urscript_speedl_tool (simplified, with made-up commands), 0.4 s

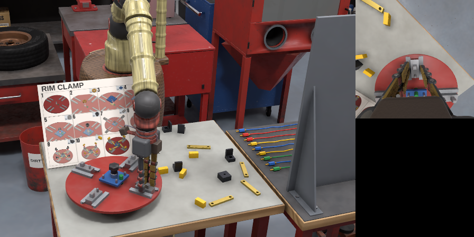R -60 952 1348, 0 100 0, -44 0 -90, 34. Base. Camera 1041, 2 47 88, 100 -4 0

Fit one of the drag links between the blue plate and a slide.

speedl(in_tool([0.055, -0.037, -0.086, 0.00, 0.01, -0.28]), a=5)
rq_move(190)
set_base([0.000, 0.000, 0.000])
